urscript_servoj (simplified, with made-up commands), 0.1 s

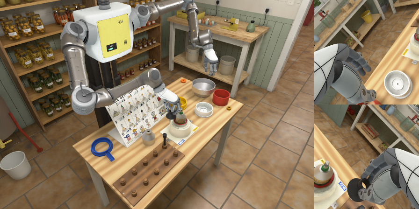R joints 53 37 -72 117 26 -76 71, 587 -21 238, 0 0 -100, 94 35 0, 21, tips 16 33 134, 25 69 135, 7 70 135, -11 46 60. L joints 49 95 -79 125 49 -26 43, 542 408 282, 0 0 -100, -91 41 0, 42, tips 14 -21 134, 26 -80 135, 7 -80 135, -11 -44 71. Torso joints 869. Base. Camera 1123 -687 971, -54 56 -63, 72 69 -1
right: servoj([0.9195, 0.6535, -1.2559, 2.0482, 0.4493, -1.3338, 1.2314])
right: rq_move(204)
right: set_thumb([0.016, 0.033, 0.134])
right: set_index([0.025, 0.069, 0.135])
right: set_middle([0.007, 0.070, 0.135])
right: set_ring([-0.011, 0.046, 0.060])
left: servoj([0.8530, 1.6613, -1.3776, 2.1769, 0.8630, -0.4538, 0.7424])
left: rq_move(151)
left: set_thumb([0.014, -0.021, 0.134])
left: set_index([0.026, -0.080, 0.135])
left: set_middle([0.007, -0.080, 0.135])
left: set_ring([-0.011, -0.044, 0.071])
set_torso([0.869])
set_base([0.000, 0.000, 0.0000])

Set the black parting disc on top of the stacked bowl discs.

right: servoj([0.9706, 0.5404, -1.2682, 2.0080, 0.4536, -1.4044, 1.2703])
right: rq_move(240)
right: set_thumb([0.016, 0.045, 0.131])
right: set_index([0.025, 0.064, 0.134])
right: set_middle([0.006, 0.063, 0.133])
right: set_ring([-0.011, 0.046, 0.061])
left: servoj([0.8529, 1.6618, -1.3773, 2.1782, 0.8619, -0.4540, 0.7436])
left: rq_move(150)
left: set_thumb([0.014, -0.022, 0.134])
left: set_ring([-0.011, -0.044, 0.070])
